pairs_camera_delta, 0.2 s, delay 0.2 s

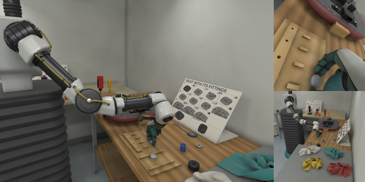R 77 252 881, -2 97 26, -22 -26 94, 36, tips 15 21 125, 24 72 125, 6 72 126, -10 41 66, -22 39 60. Base. Camera 473, 2 -97 -26

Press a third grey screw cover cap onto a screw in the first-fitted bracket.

position x=+0 y=+1 z=+0 grip=-30 thumb thumb_x=+2 thumb_y=+25 thumb_z=-7 index index_x=-2 index_y=-13 index_z=-3 middle middle_x=+0 middle_y=-13 middle_z=-4 ring ring_x=+0 ring_y=+0 ring_z=-3 little little_x=+1 little_y=+1 little_z=-3 | base forward=+0 left=+0 turn_left=+0.0
